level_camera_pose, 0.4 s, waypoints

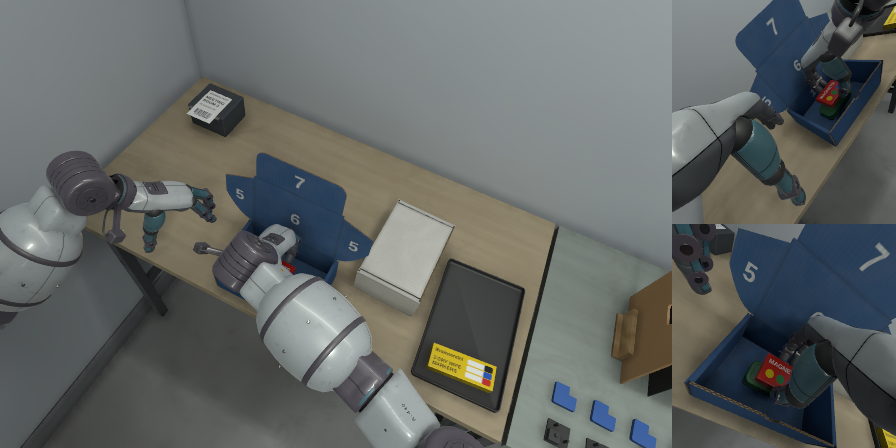R -65 900 464, 1 100 -1, 46 1 89, 49, tips 22 22 153, 30 91 155, 5 91 154. L -268 829 507, 0 100 0, -79 0 -62, 119, tips 21 14 152, 29 -127 154, 5 -130 155. Base. Camera 987, 7 84 54, 100 -8 0
R484725366501600499546501589049t500500500i500500500m500500500 L433707377500600500421500438119t500500500i500500500m500500500 B500500500

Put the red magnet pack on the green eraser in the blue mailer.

R484733366501600499546500589035t500510499i500494499m500496499 Li500497499
